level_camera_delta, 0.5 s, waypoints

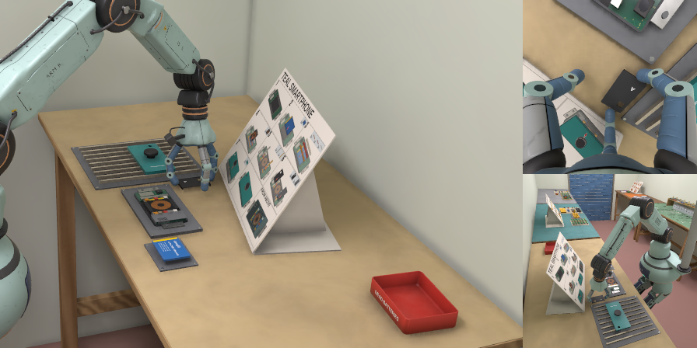R -89 887 1854, 8 98 -18, -40 19 90, 84, tips 0 -49 146, 44 26 146, -43 26 146. Base. Camera 907, 3 42 91, 100 -7 0

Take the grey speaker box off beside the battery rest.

R496478475500500500498t500500501i500500500m501499500
